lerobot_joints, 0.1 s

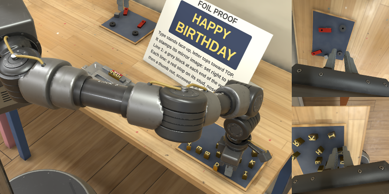R joints 99 52 -124 78 -64 11 -10, 538 -508 36, 0 0 -100, -80 -59 0, 15. L joints 109 31 -123 93 -66 15 -95, 563 280 123, 0 0 -100, -91 -41 0, 23. Torso joints 768. Base. Camera -10 -1035 1055, 32 63 -71, 89 -45 1
{"right_j1.pos": 98.8, "right_j2.pos": 52.0, "right_j3.pos": -124.4, "right_j4.pos": 77.8, "right_j5.pos": -64.4, "right_j6.pos": 10.7, "right_j7.pos": -9.8, "right_grip.pos": 14, "left_j1.pos": 109.4, "left_j2.pos": 30.5, "left_j3.pos": -123.3, "left_j4.pos": 93.5, "left_j5.pos": -66.0, "left_j6.pos": 15.4, "left_j7.pos": -94.8, "left_grip.pos": 21, "t1.pos": 767.9, "forward.pos": 0.0, "left.pos": 0.0, "turn_left.pos": 0.0}

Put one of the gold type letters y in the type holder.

{"right_j1.pos": 102.1, "right_j2.pos": 52.9, "right_j3.pos": -123.7, "right_j4.pos": 80.9, "right_j5.pos": -67.2, "right_j6.pos": 11.0, "right_j7.pos": -10.4, "right_grip.pos": 0, "left_j1.pos": 109.4, "left_j2.pos": 30.6, "left_j3.pos": -123.3, "left_j4.pos": 93.6, "left_j5.pos": -66.0, "left_j6.pos": 15.3, "left_j7.pos": -94.8, "left_grip.pos": 21, "t1.pos": 767.9, "forward.pos": 0.0, "left.pos": 0.0, "turn_left.pos": 0.0}
